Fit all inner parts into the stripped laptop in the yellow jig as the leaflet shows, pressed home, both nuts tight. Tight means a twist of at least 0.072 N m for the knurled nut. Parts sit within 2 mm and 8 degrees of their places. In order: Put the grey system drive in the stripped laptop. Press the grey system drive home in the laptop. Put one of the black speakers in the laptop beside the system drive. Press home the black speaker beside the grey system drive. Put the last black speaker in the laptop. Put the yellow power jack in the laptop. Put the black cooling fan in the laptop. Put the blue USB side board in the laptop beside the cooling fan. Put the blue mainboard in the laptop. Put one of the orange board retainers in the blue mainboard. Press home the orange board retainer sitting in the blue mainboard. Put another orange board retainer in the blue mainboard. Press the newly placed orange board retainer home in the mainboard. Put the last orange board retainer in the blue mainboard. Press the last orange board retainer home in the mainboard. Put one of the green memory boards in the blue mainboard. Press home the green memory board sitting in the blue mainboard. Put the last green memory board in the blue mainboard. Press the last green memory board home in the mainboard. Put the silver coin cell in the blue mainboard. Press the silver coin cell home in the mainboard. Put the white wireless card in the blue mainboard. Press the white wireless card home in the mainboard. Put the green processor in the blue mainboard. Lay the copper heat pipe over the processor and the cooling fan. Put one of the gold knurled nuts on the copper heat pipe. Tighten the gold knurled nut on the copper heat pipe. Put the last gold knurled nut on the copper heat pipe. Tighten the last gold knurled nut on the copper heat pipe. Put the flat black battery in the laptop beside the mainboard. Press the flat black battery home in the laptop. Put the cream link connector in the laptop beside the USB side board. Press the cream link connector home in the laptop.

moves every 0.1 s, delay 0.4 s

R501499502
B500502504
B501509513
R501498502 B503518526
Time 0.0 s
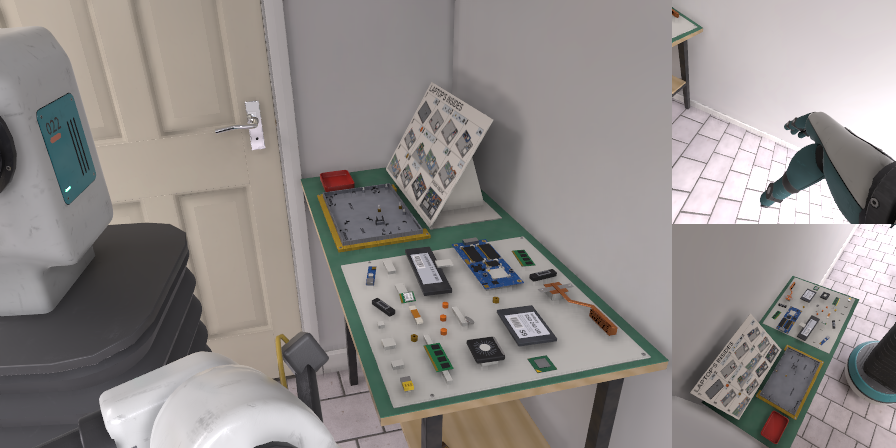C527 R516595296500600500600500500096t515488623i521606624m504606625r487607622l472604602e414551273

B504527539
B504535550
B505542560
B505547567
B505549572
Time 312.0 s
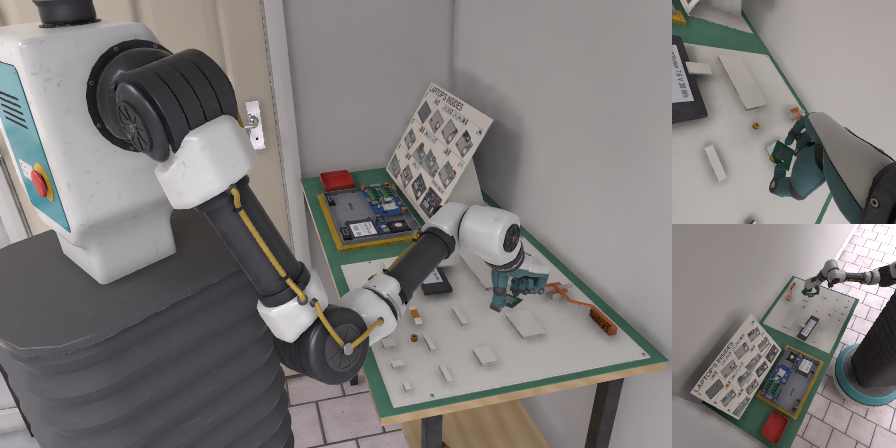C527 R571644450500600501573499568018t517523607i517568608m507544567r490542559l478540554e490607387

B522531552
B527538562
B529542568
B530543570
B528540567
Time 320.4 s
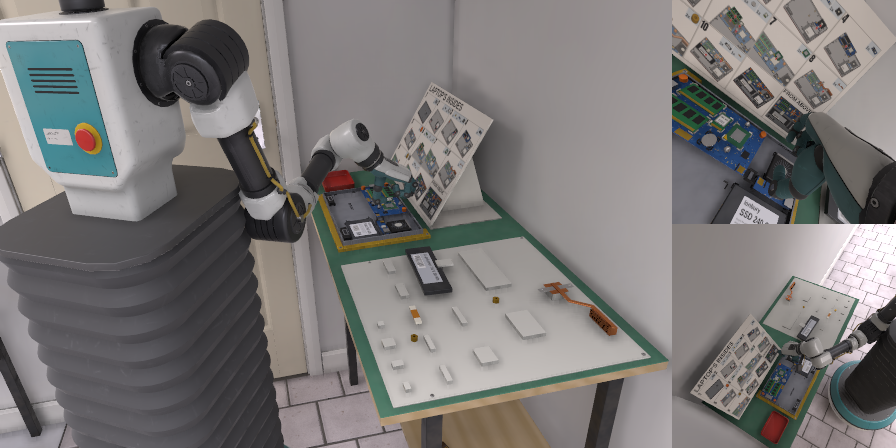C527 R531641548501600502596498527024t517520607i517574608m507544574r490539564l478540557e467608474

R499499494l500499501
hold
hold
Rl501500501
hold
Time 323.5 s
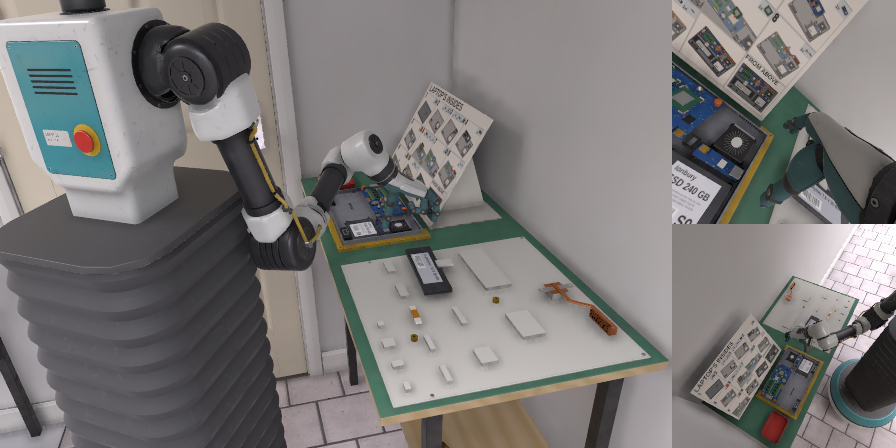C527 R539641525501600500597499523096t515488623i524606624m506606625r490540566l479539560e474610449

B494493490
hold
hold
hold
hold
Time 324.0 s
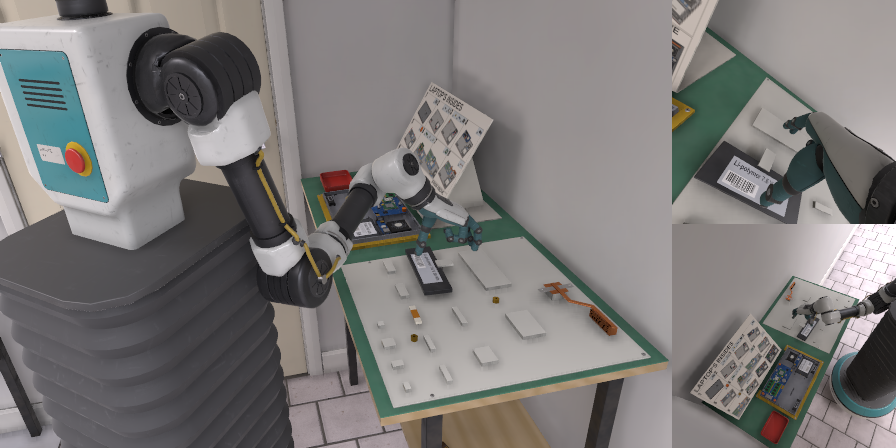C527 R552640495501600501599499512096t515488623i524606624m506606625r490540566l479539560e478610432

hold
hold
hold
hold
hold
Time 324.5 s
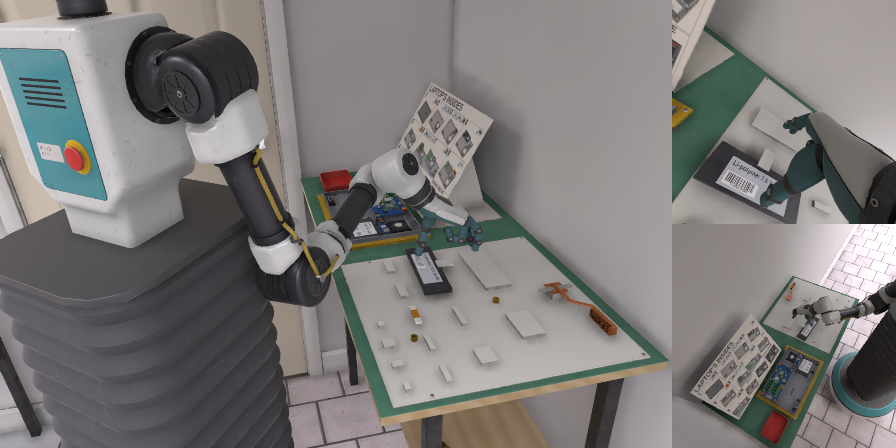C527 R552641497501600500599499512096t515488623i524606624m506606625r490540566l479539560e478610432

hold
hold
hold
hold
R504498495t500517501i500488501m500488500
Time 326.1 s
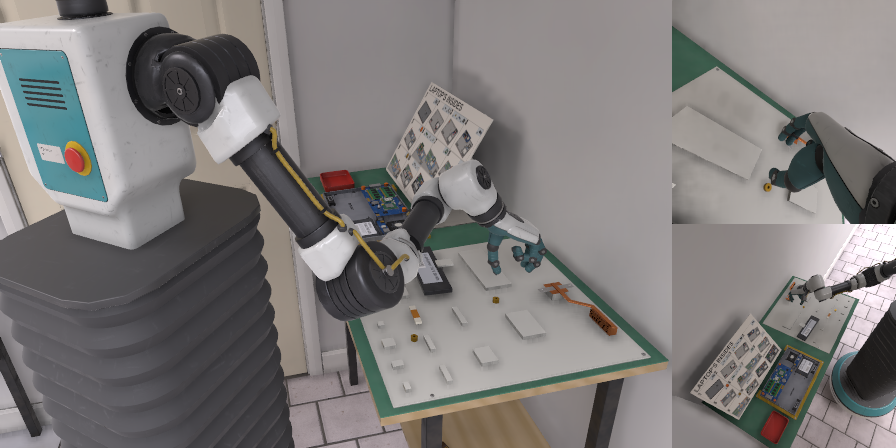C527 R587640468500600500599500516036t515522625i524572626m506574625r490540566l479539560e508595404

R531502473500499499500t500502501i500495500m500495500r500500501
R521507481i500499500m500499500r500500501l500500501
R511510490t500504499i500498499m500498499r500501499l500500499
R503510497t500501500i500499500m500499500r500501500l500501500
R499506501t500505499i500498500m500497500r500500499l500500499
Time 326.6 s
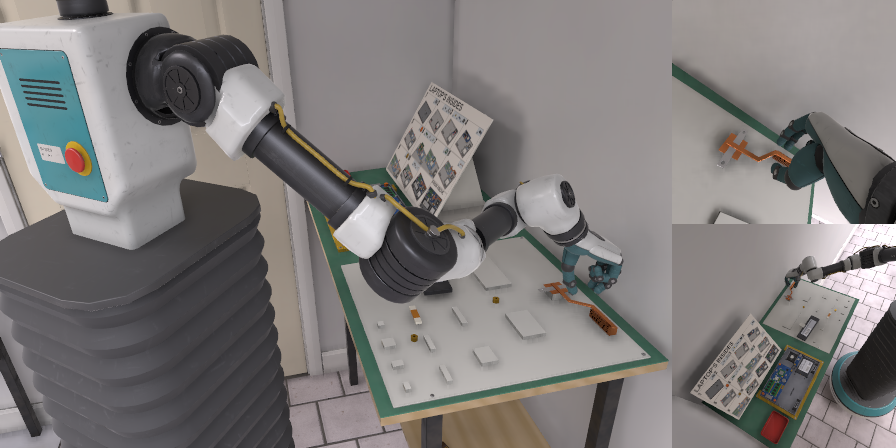C527 R609640451500600500598500519025t515527624i524566625m506567625r490540566l479539559e520582398

R498501501500500500500t500504499i500498500m500498500r500500497l501501498
Rt499500500i500501500m500499500r500500501l501500501
Ri500501500m500501500
Rt500497501r500500502l500500501
hold
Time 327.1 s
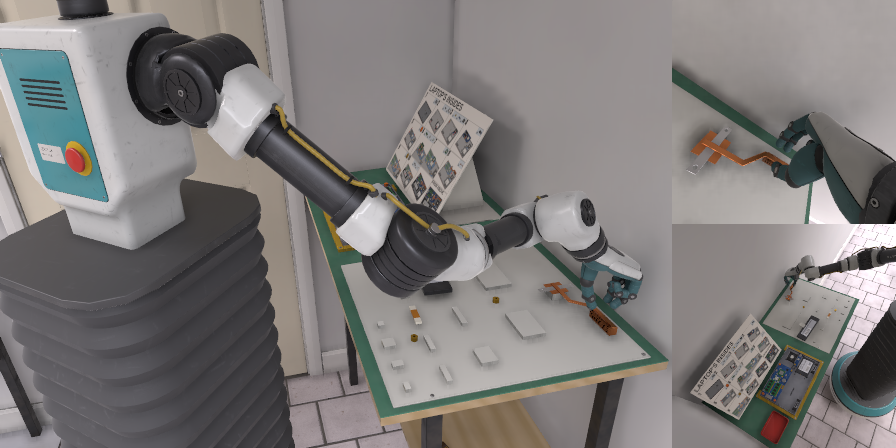C527 R612645449500600500598500519019t515530624i524564625m506565625r490540565l478539558e519584401

hold
R499502501l500499500
R498506500
R498509500
R498509500
R499507500
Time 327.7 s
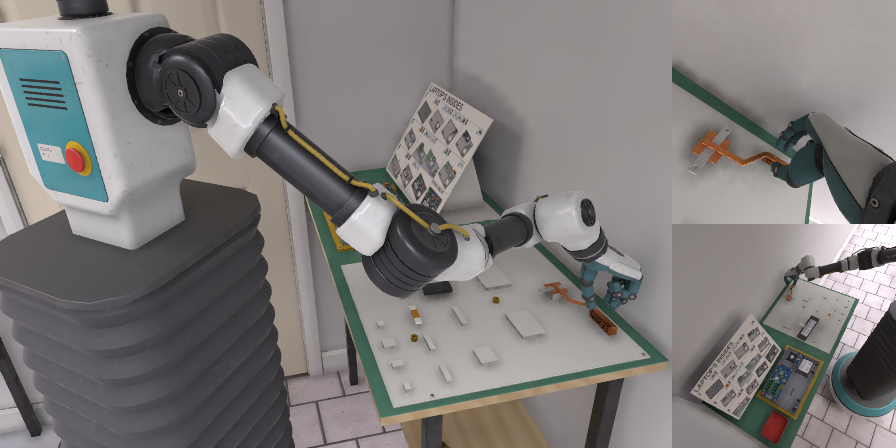C527 R612645449500600500598500519022t515528625i524565625m506566625r490540566l479539559e519584401

R499505501
hold
hold
R499498500
Rt500506500i500496500m500495500
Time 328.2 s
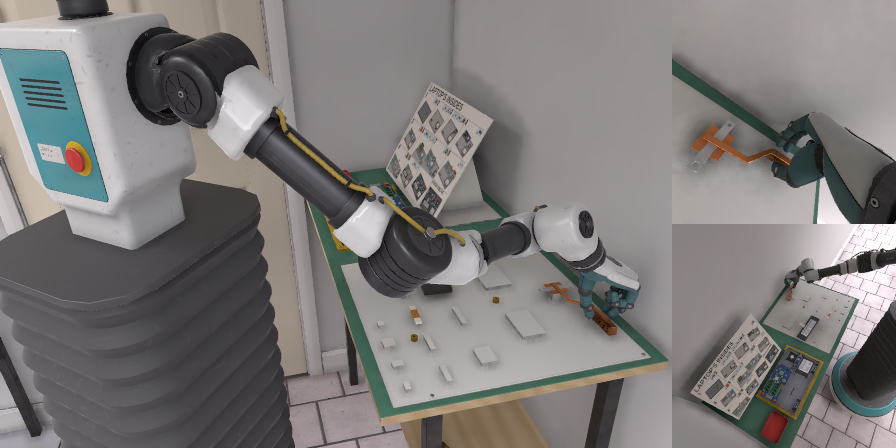C527 R612651449500600500598500519022t515528625i524565625m506566625r490540566l478539559e518586404

hold
Ri500496500
Rt500505500i500496500m500495500
Rt500505500i500496500m500495500
Rt500500499i500496500m499500500
Rt500505498i500499499m500499499
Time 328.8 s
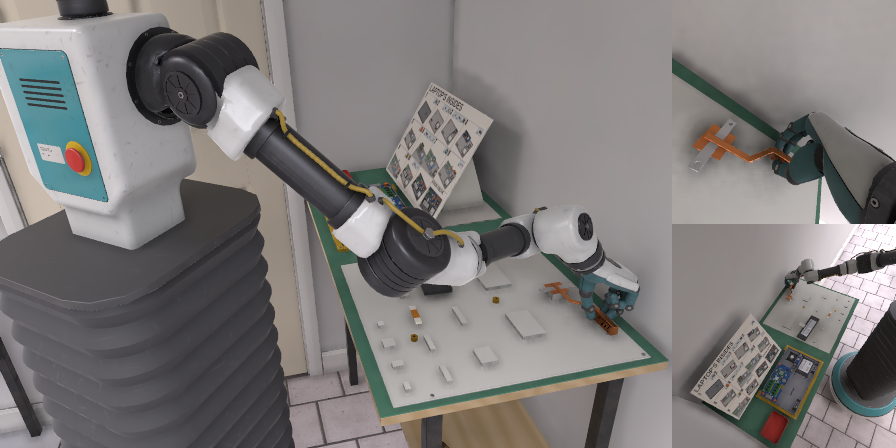C527 R612651449500600500598500519013t515533625i524562625m506561625r490540566l478539559e518586405

Rt501510497i499497499m500496498r500500498l501501498
Rt501515495i499496498m500494497r500500497
Ri499495498l501501497
Rt501513496i499494498m499493497r500500497
Rr500500497l500500498
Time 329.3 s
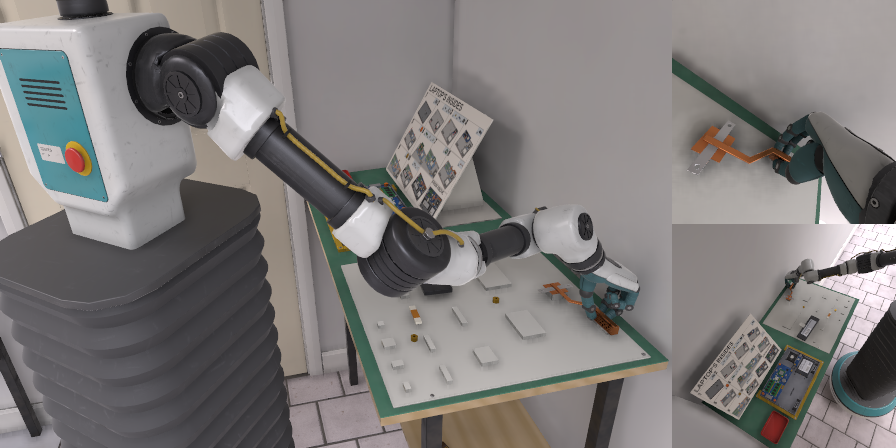C527 R612651449500600500598500519011t515534624i524560625m506560625r490540566l479539559e518586405

Rl500500498
Rr500500497l500500498
hold
Rr500501497l500501498
hold
hold
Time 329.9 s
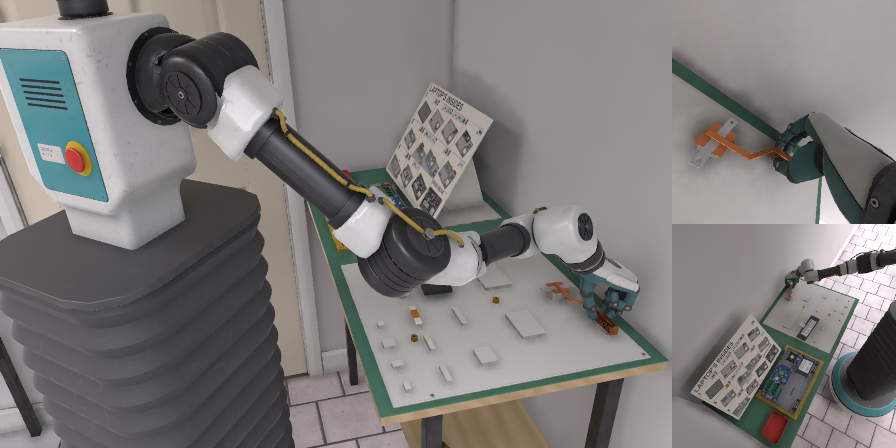C527 R612651449500600500598500519009t515535624i524560625m506560625r490540560l479540554e518586405

Rr500501498l500501498
hold
R498497499
Rr499501499
hold
R499498501
hold
R499497501
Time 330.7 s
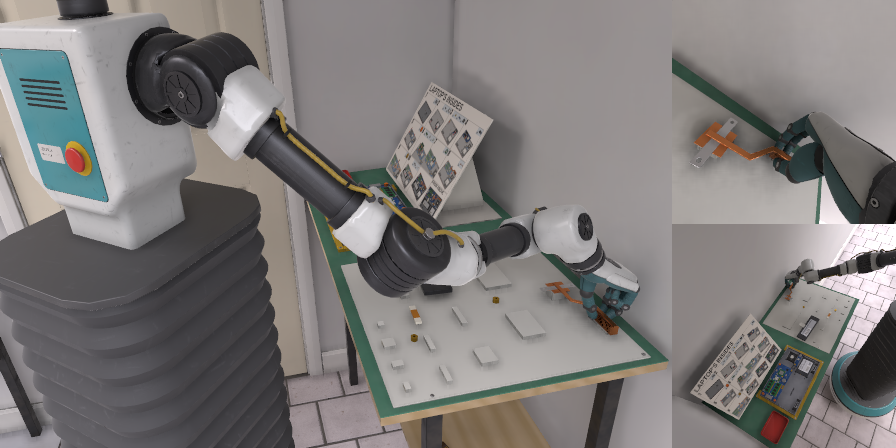C527 R612651448500600500598500519009t515535624i524560625m506560625r490542556l478542551e518586404

R499491500
R498483501
R495474504
R491468511
R481474524500499500500
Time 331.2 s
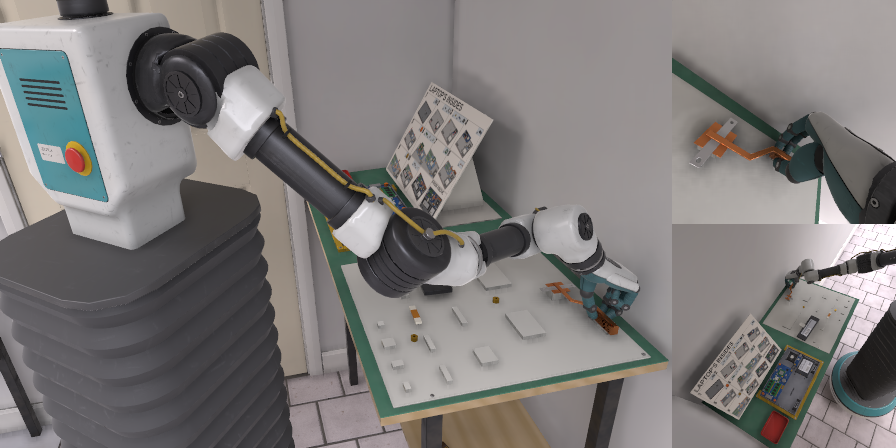C527 R612650449500600500598500519010t515535624i524560625m506560625r490542556l478542551e518586404

R471484538500498500500
R464493548499498500500
R461496554500498500500
R459498557500498500500
R459499557500498500500
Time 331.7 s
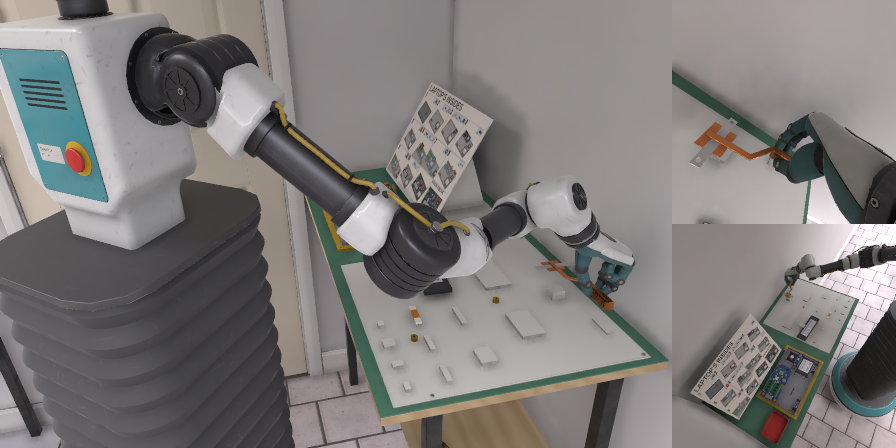C527 R606638455500600500598500520009t515535624i524560625m506560625r490542556l478542551e518584399

R460499556500498500500
R459499556500498501500
R459498555500498500500
R460498554500498500500
R461499552500498500500
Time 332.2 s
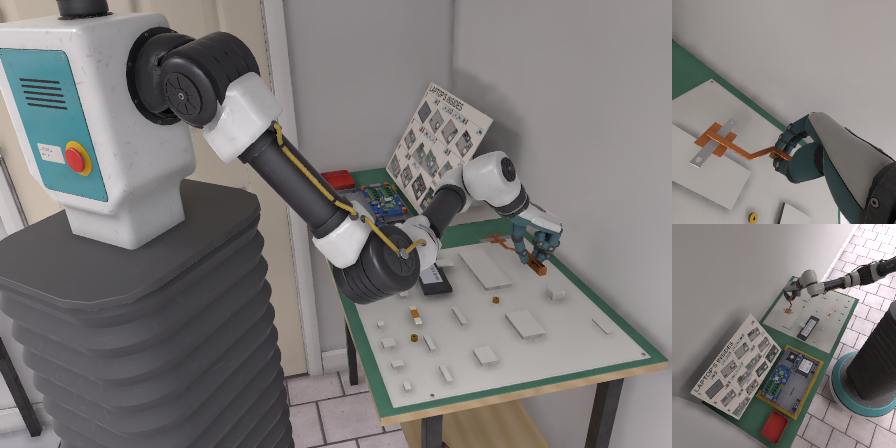C527 R585637484501600500597499523009t515535624i524560625m506560625r490542556l478542551e504600421

R465498548500498500500
R471499539501498500500
R477498530t500512496r500501500
R484499519500499500500
R490498512
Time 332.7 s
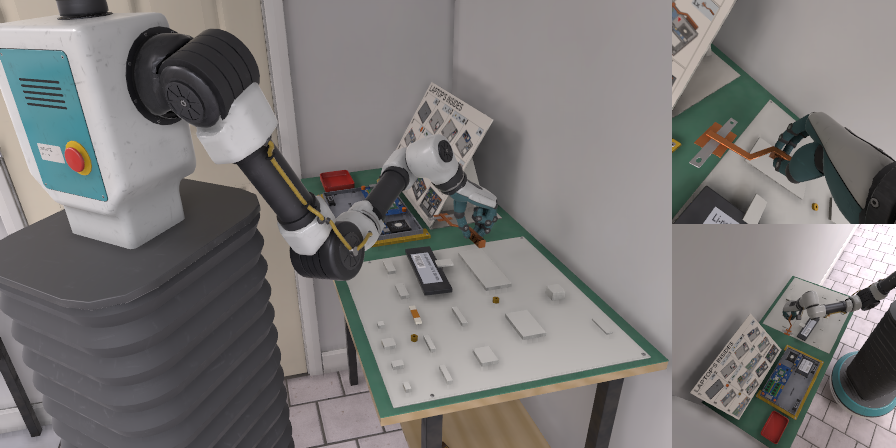C527 R563637512500600500597500526009t515535624i524560625m506560625r490542556l478542551e486605447

R494499505
hold
R499498500
hold
B500501500
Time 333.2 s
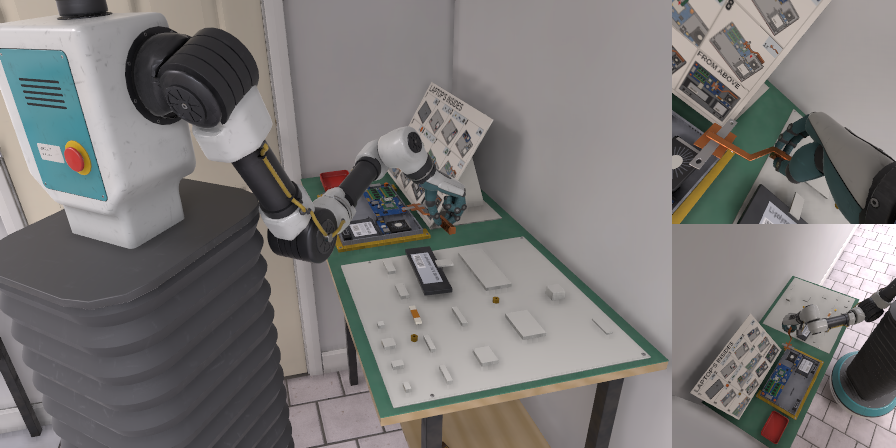C527 R554638524500600500596500528009t515535624i524560625m506560625r490543556l478542551e480603455

B503509496
B507523490
B512537484
B515547480
B516551478
Ri499493497 B515547480
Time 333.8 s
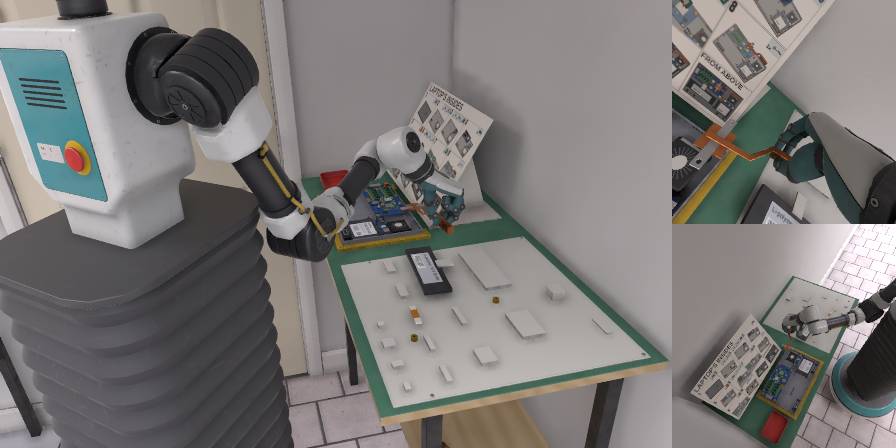C527 R553638524500600500596500527009t515535624i524560625m506560625r490543556l478542551e477603458

B512537484
B507522490
hold
hold
hold
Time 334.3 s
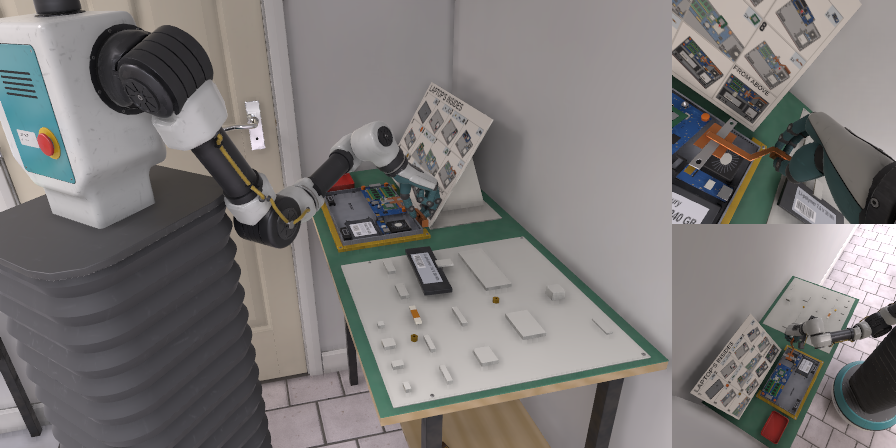C527 R539637536501600500598499520009t515535624i524559625m506560625r490543556l478542551e461603473

hold
hold
hold
hold
hold
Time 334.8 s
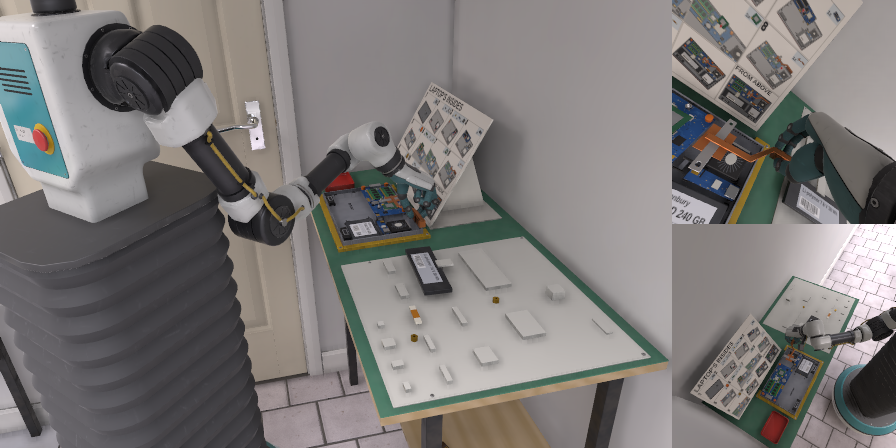C527 R540638534500600500598500519009t515535624i524559624m506560625r490543556l478542551e460603473

hold
hold
hold
hold
hold
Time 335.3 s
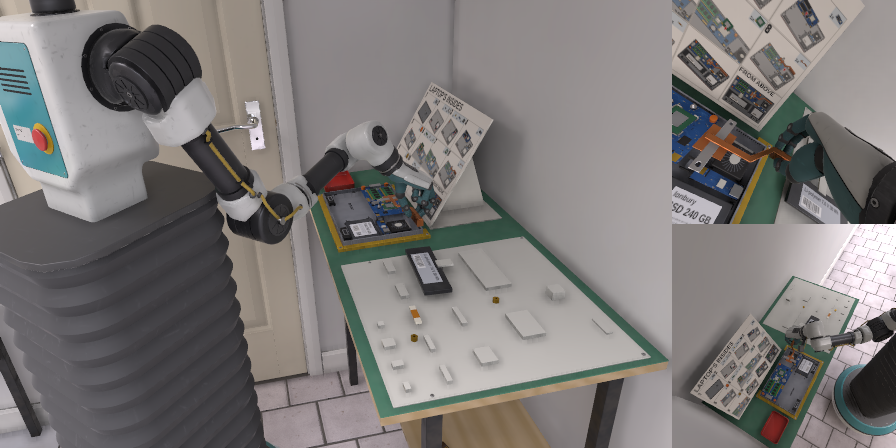C527 R539638536500600500598500519009t515535624i524559624m506560625r490543556l478542551e460603474

hold
hold
R499498506
R499498514499501500500
R499498526
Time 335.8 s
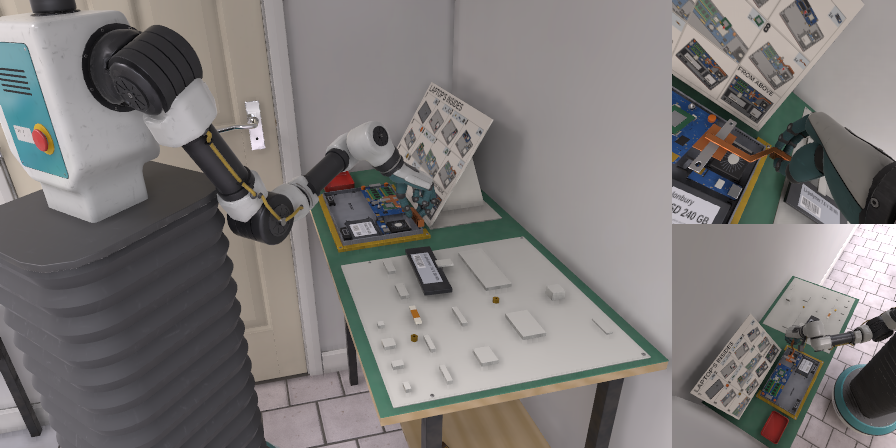C527 R539638535500600500598500519009t515535624i524559624m506560625r490543556l478542551e460603474

R499499534498501500500
R499504534498501500500
R499510527499501500500
R499516517
R499517508500500500500
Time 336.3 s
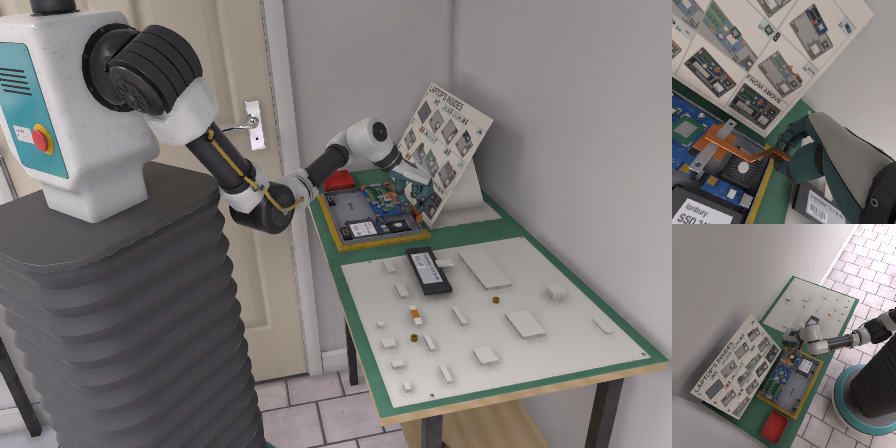C527 R539638545500600498598500518009t515535624i524559624m506560625r490543556l478542551e461598483

R499515502
R499510500
R499504500
hold
hold
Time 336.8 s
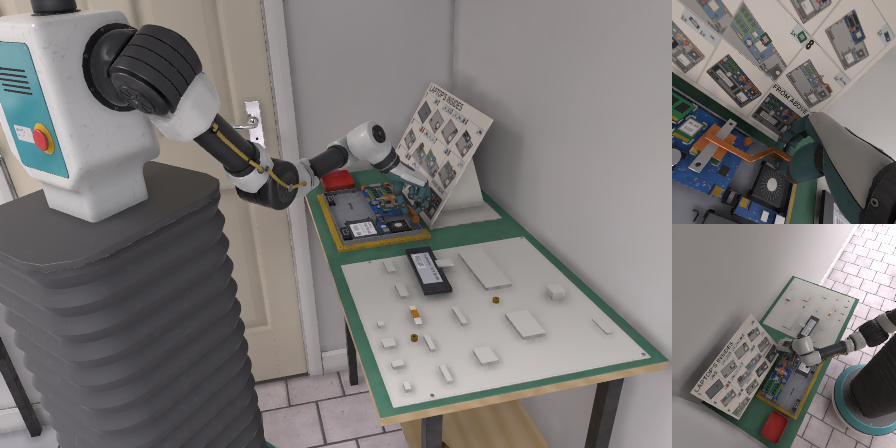C527 R539646554499600496599501517009t515535624i524559624m506560625r490543556l478542551e462593490

hold
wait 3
R498498500499501499500
R498497500498501499500
R498496500497500499500
R499495500497500499500t502512496i498494498m500493497
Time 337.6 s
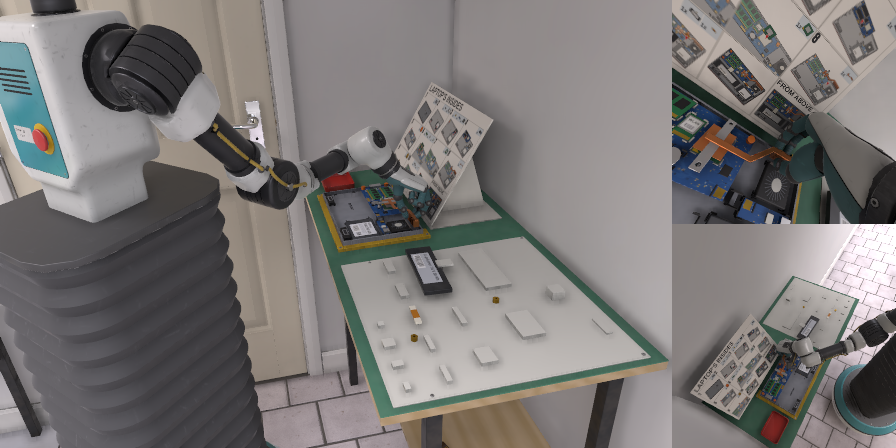C527 R539648554500600497599501517009t515535624i524559624m506560625r490543556l478542551e463593490

R498496500497500499500
R498496500497500499500
R499498500
R499500499
hold
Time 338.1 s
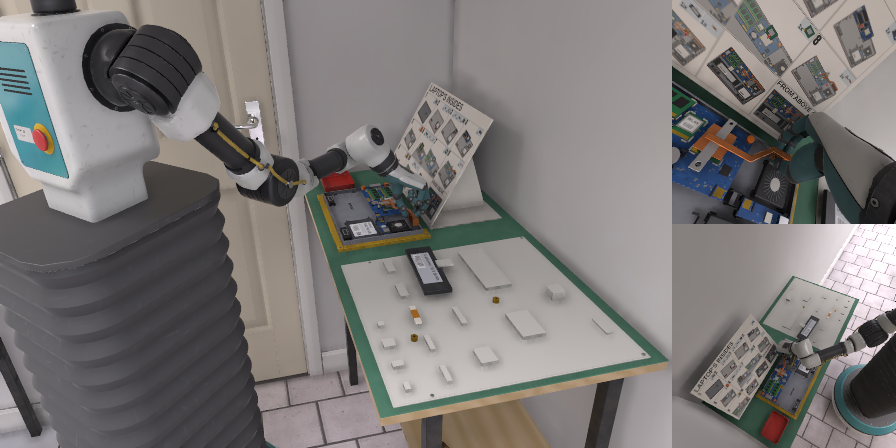C527 R539647554501600492599500516009t515535624i523559625m506559625r490543556l478542551e462592492

R499499499
R499499499
R500499500
R499499501
R499499501
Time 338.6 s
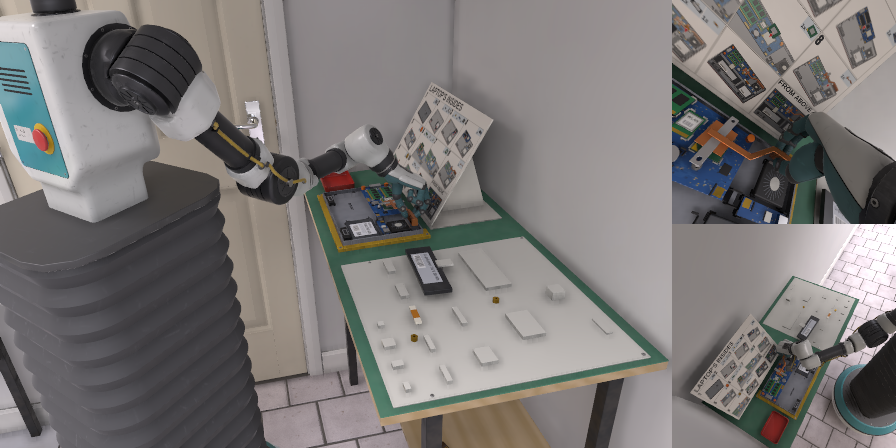C527 R539647553502600490599500516009t515535624i523559625m506559625r490543556l478542551e462592492

R498499501
hold
R498499500
R498499499
hold
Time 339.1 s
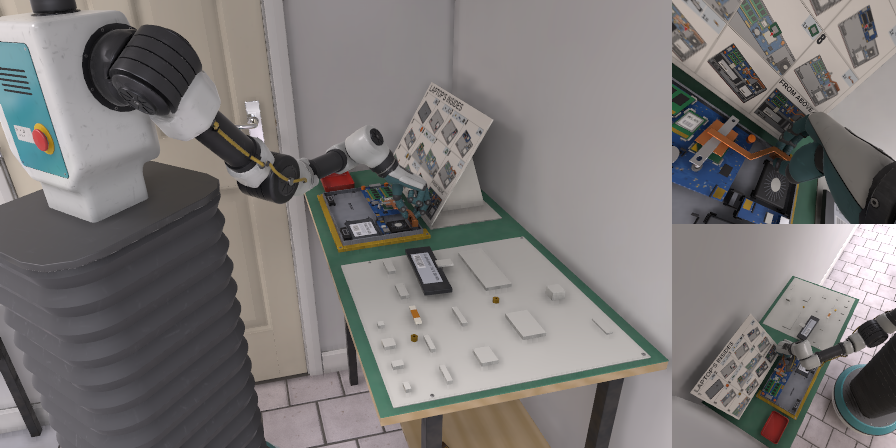C527 R539648554502600490599500516009t515535624i523559625m506559625r490543556l478542551e463591492

R498498499t500512496
R499498499
hold
hold
R499499500i500494499
hold
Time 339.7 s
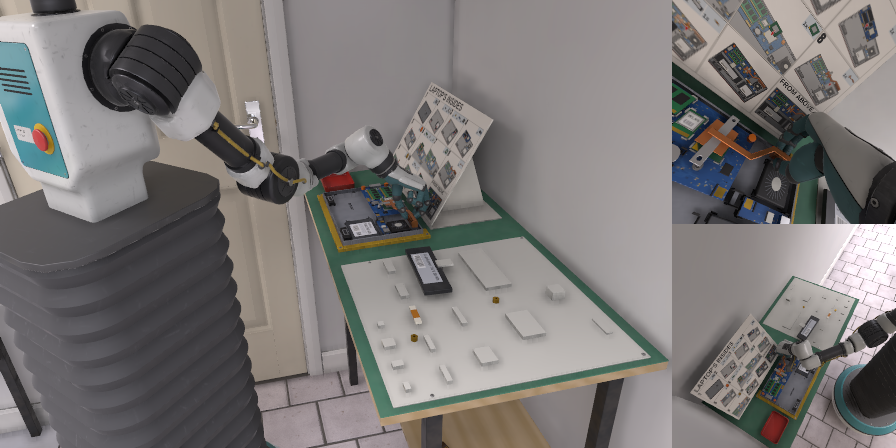C527 R539648554502600490599500516009t515535624i523559625m506559625r490543556l478542551e462592492

R499499500
hold
Rt500510498i499496499m500495498
Rt500503499i500499499m500498499
Rt500499500i500501500m500501500
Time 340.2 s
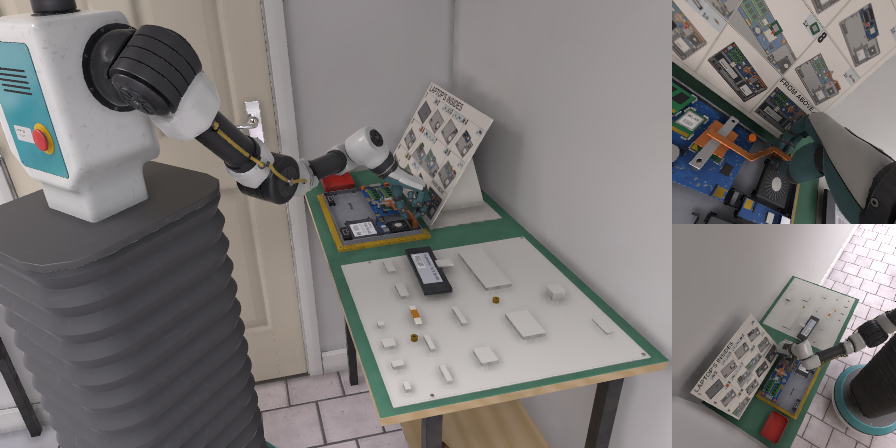C527 R539648554502600491599500516009t515535624i523559625m506559625r490543556l478542551e463591492

Rt500497500i500503500m500503500
hold
Ri500503500
Ri500501500r500499502l500499501
Rr500500503
Rr500500503l500499501
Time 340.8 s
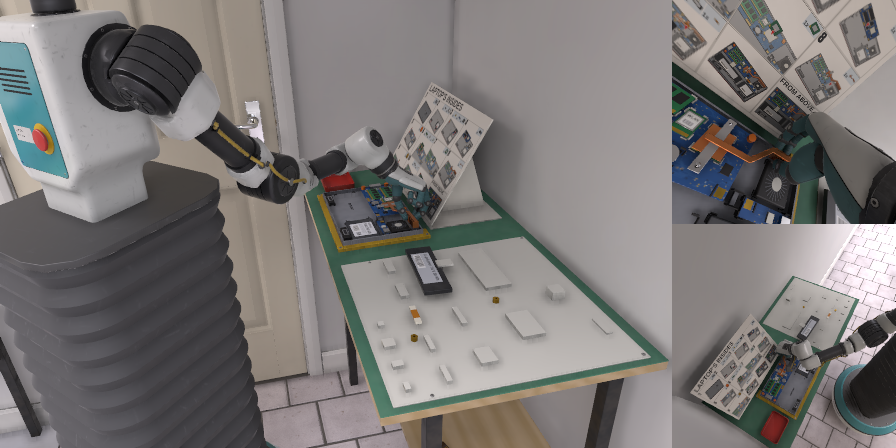C527 R539648554502600490599500516014t515532625i523560625m506561625r490543556l478542551e463591492

Rr500500503l500500501
Rr500497504l501499505
Rr500498505l501500504
Ri500501500r500499502l501499503
Rr500500502l500500502
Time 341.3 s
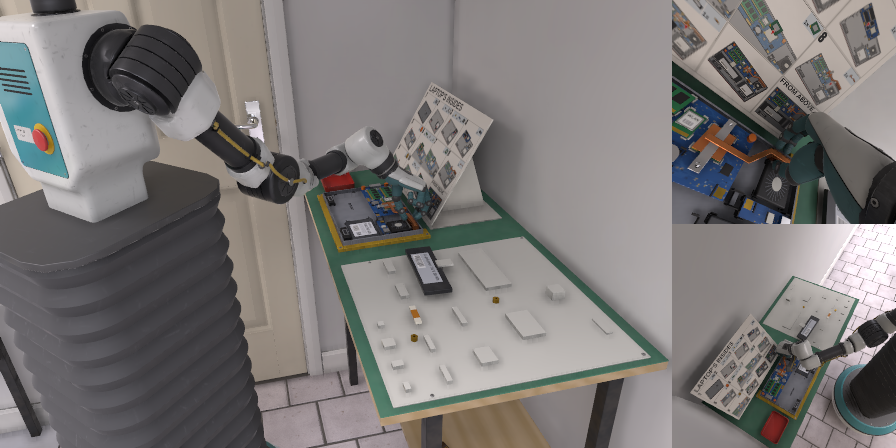C527 R539648554502600490599500516016t515531625i523562625m506562625r490543559l478541552e463591492

Rr500500502
Rl500500502
Rr500500502
hold
Rl501500501
hold
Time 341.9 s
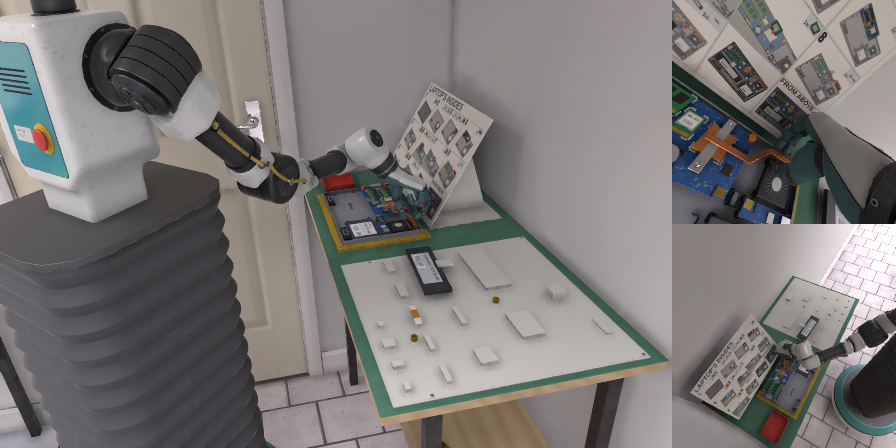C527 R539648554502600490599500516017t515531625i523563625m506562625r490541566l478540558e463591492

hold
R499493500
R499486499l500499501
R500479494
R502477487501500500500
R506482476503500500500
R509491468505500501500
R509497467505500501500
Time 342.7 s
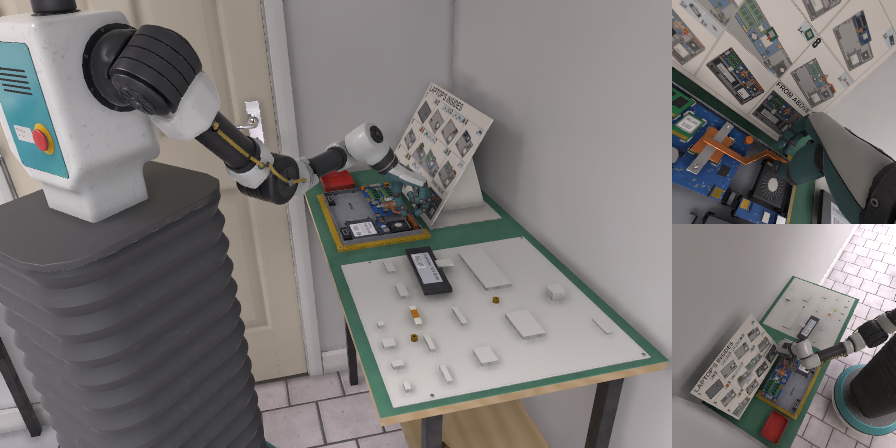C527 R539644553502600491599500516017t515531625i523563625m506562625r490541566l479539560e462592491

R508498472504500500500
R505498481503500500500
R503498489
R500498496501500500500
hold
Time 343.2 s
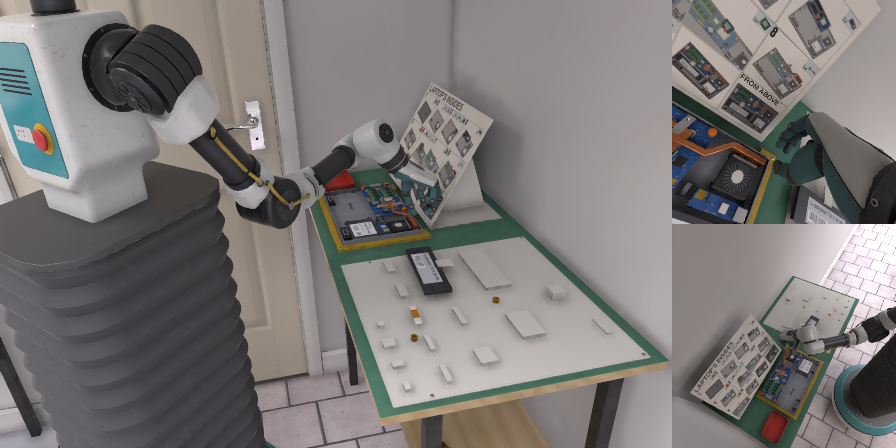C527 R544639538501600498599499516017t515531625i523563625m506562625r490541566l479539560e464600478

hold
R499498499
hold
Rt500495501i500506502m499497498
Rt500482502i498520503m499486486
Rt500468501i497534501m499480467
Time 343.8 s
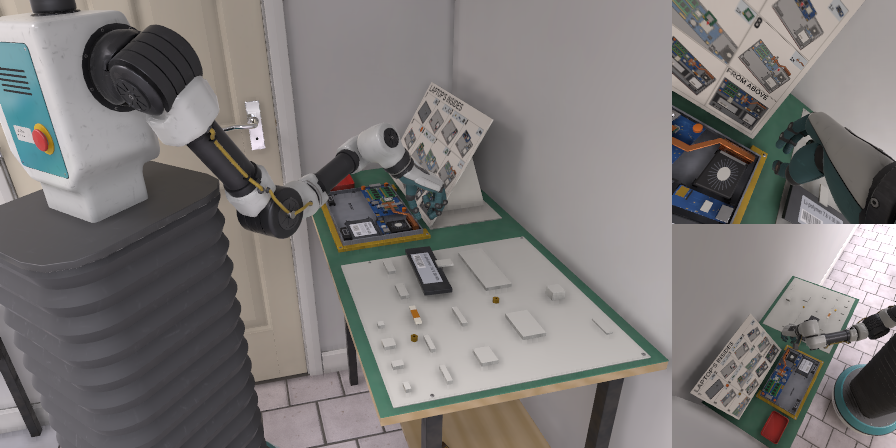C527 R545639536501600500599499516017t515531625i523563625m506562625r490541566l479539560e464601475

Rt500463498i494535497m500487459
Rt501472496i494523495m500494468
Ri495510497m501499484
Rm501499494
Rm501501495
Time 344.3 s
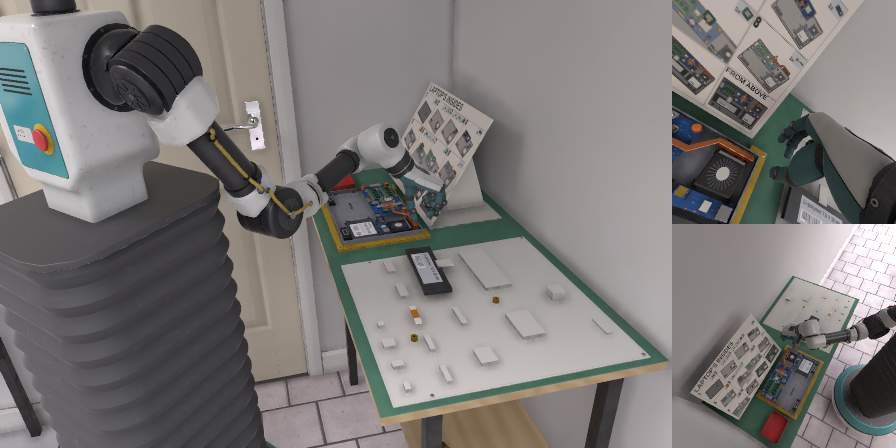C527 R545639536501600500599499516052t514503626i520595627m505543594r490541566l479539560e464601475

R499498499t500505501i499494501
R501499494t500512501i500489501m500501498
R503500485t500514501i500486500
R508500471t500512498i500487494
R513500458500500499500t500511492i500487485
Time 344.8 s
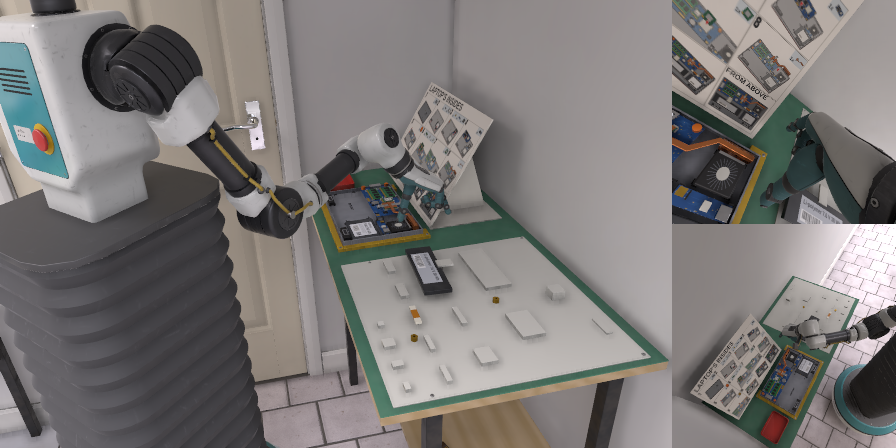C527 R545639536501600500599499516071t515488623i515605624m506543575r490541566l479539560e464601475

R516502447500500498500t500513484i501488484
R518502440t500510485i501490489
R519502436500499498500t501511489i501490495
R520502437501499498500t501511496i501490499
R519503437t501510499i501489500
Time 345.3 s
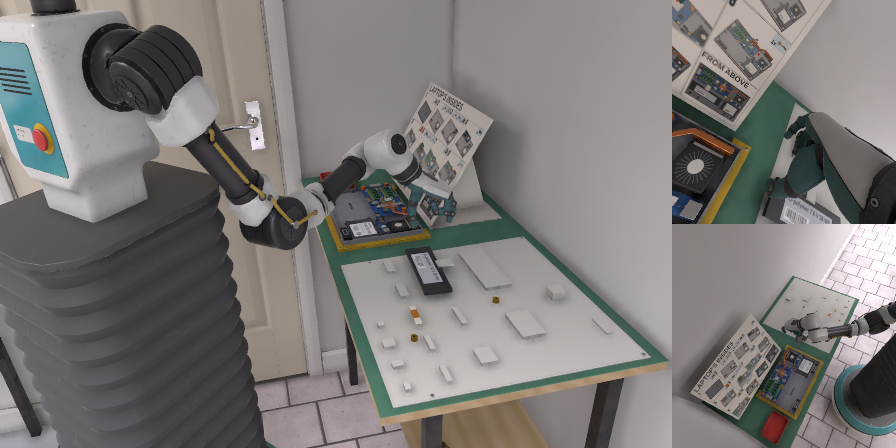C527 R551640522502600500599498516040t516508620i515582615m506544574r490541566l479539560e469605459

R519502437500500498500t501510499i501495500
R517502443i501496500
R515502451500500499500t500501500
R512507463500500499500t499495500i500495499m500500499r500500499l500501499
R508512475t500498500i500499500m499500500r500499500
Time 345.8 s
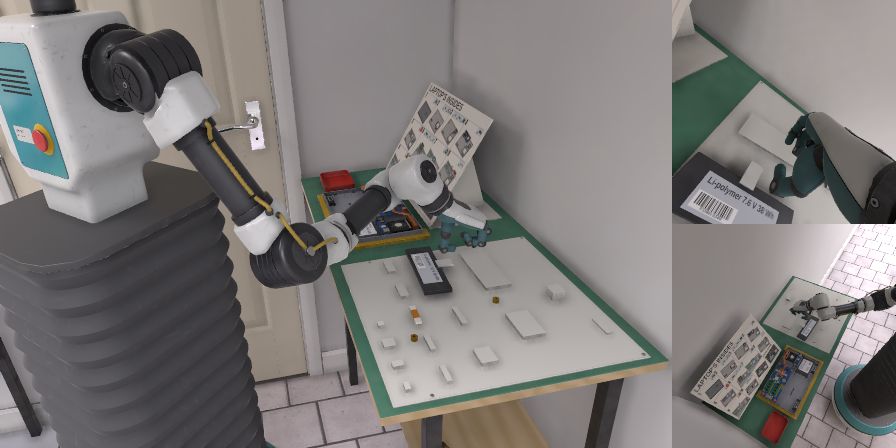C527 R563643488504600501598496517015t517524607i517566608m506544574r490541566l479539560e479598423

R503513488i500499499m499500500
R500510497t501505499i501498499m500500499r500500499l501500499
R499506501t500501500i500501500m501500500r500501500l501500501
Rt500502499i500498499m501500499r500501499l501500500
Rt500501501i499502501m500500501r500500501l500500501
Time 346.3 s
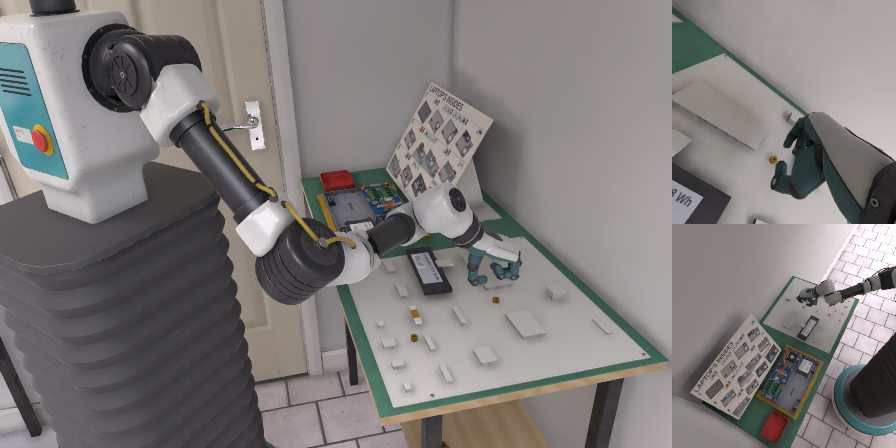C527 R570647467506600501598494517012t517526606i518562608m506543574r490540566l478539559e483590408

hold
hold
hold
hold
hold
hold
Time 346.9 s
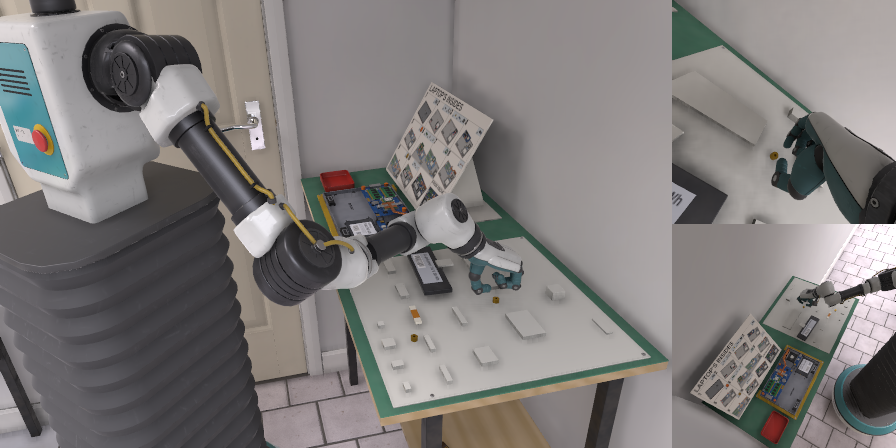C527 R570650467506600501598494517008t517530607i518563608m506543574r490540566l479539560e482591409

hold
R500499501
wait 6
R500503501
R501509501500499499500
R500513501
R500513501500499500500
R500511501
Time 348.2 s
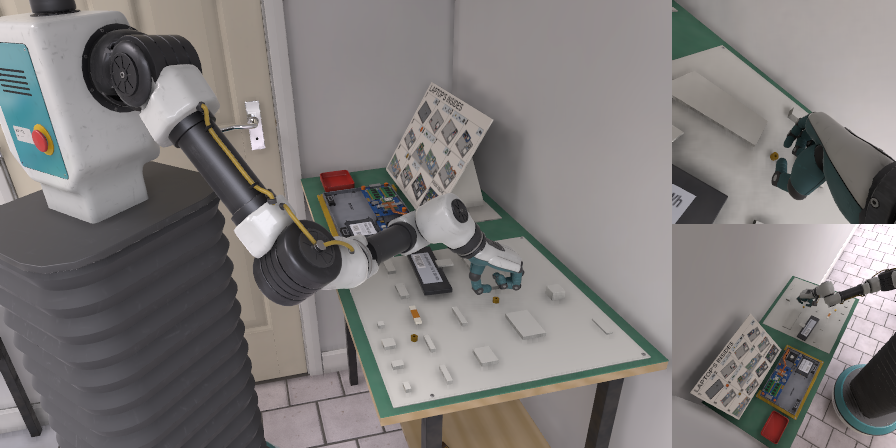C527 R570650467506600501598494517008t517530607i518563608m506543574r490540566l479539560e482591410

R500508500
hold
R499501500
R499501500t500505500i501495500
hold
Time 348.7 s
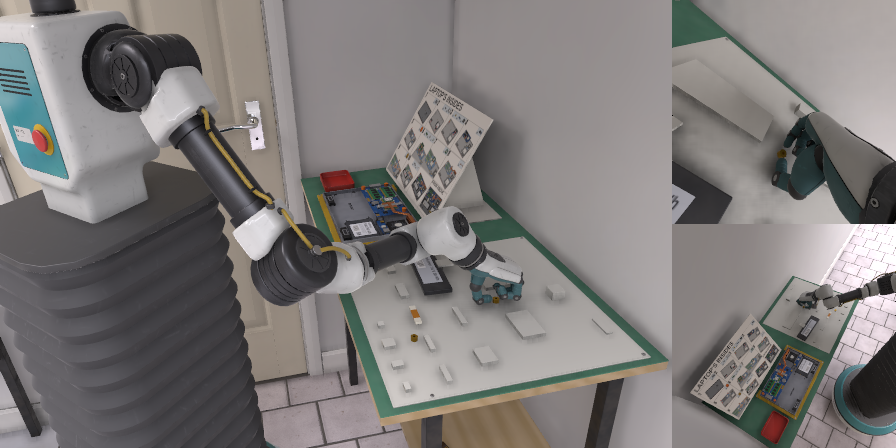C527 R571657467506600501598493519008t517530607i518563608m506543574r490540566l479539560e480595414

Ri500495500
Rt500501501
Rt500499500i500498499m500500499r500500499l500500499
Rm500500497r500500497l500500498
Rt500500499i500497499l500500497
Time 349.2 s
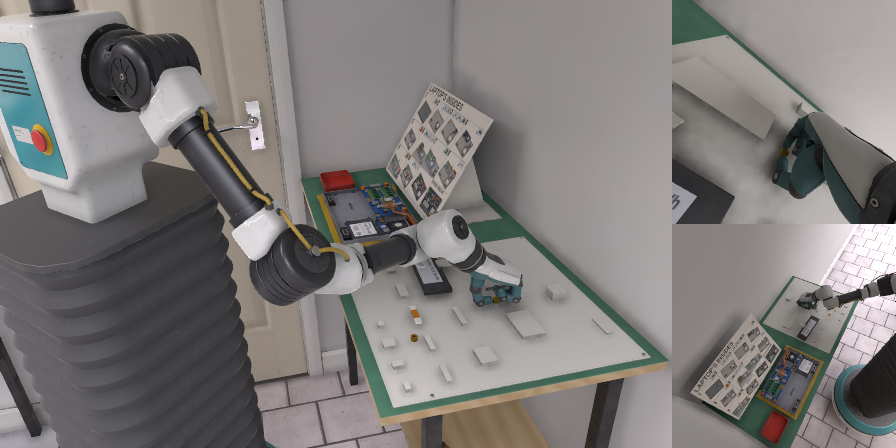C527 R571657467507600501598493519002t517534606i518560608m506543574r490540566l479539560e480595414

Rm500500497r500500497
Rt500501500m500500497r500500497l501501498
hold
hold
hold
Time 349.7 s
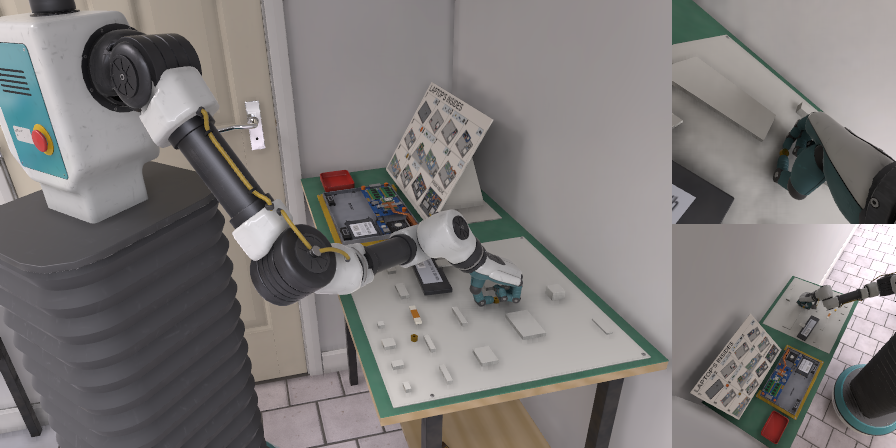C527 R571658467507600501598493519002t517534605i518558607m506543572r490540564l478539557e480595414

R499492500
R498484501
R497473503500497500500
R492467507500493500500
R484473516499485501500
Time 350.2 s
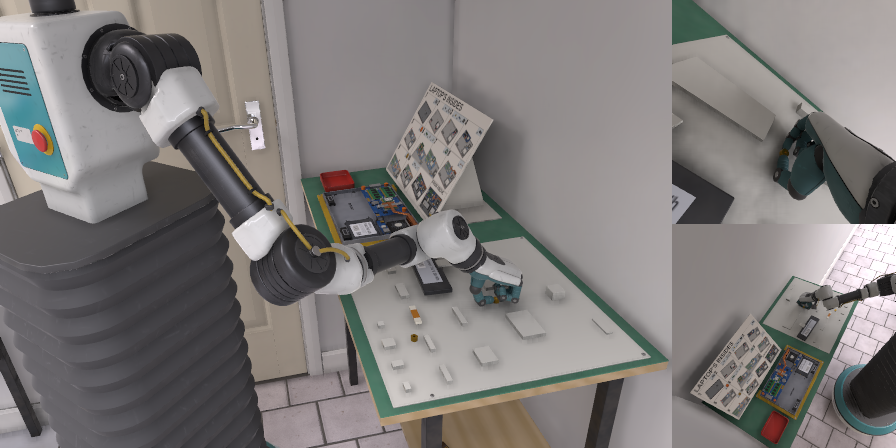C527 R571657467507600501598493519002t517534605i518558608m506543569r490540562l479540556e480594414

R476484524499476502500m500500499r500501499l500500499
R471493530499470502500
R468496534499467501500
R467499535499466502500
R467499535499466502500
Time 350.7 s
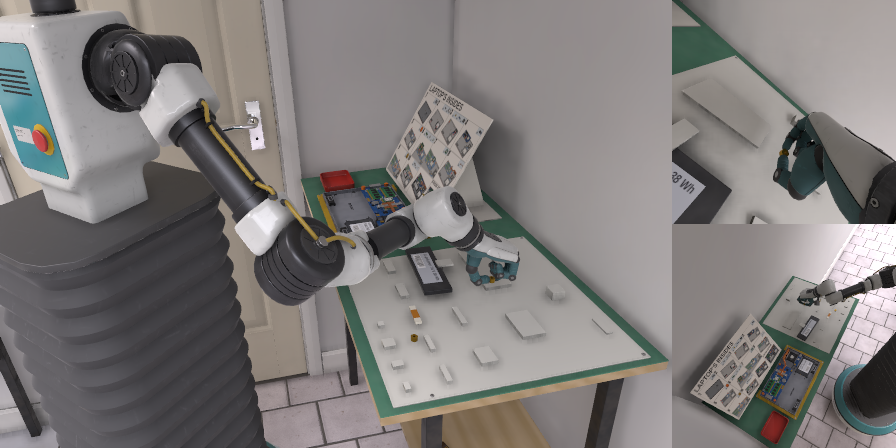C527 R566645472506600501594494534002t517534605i518558608m506543569r490540561l479540556e484587405

R468499535499466502500
R471498532499469501500
R475498527500474501500
R480499521500479501500
R486499515499486501500
